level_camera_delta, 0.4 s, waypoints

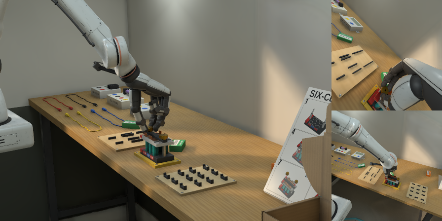R -71 471 1710, 1 100 0, 74 -1 67, 15, tips 21 50 175, 34 87 177, 9 85 176, -14 57 88, -30 56 79. Camera 567, -1 24 97, 100 3 0

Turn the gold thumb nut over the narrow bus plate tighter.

R499499502501557500485t503525491i498487496m500490496r499501494l500502496
